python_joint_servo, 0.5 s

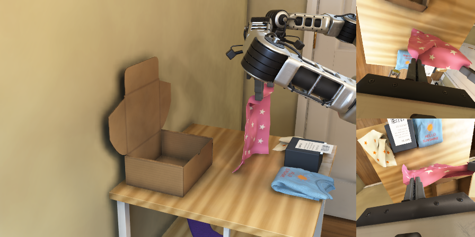R joints 112 12 -92 76 -64 92 -133, 453 12 278, -5 13 -99, -30 94 14, 2. L joints 125 46 -105 107 118 -87 77, 404 159 277, 3 -13 -99, 31 -94 13, 2. Torso joints 360. Base. Camera -257 1237 652, 64 -69 -34, -74 -68 0
right.servo_j([1.950, 0.211, -1.612, 1.328, -1.120, 1.599, -2.314])
right.gripper.move(0.002)
left.servo_j([2.180, 0.799, -1.824, 1.865, 2.066, -1.510, 1.341])
left.gripper.move(0.002)
torso.move(0.360)
base.move(0.000, 0.000, 0.000)

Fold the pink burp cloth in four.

right.servo_j([1.964, 0.068, -1.581, 1.003, -0.972, 1.895, -2.427])
right.gripper.move(0.000)
left.servo_j([2.156, 0.741, -1.764, 1.649, 2.296, -1.699, 1.244])
left.gripper.move(0.001)
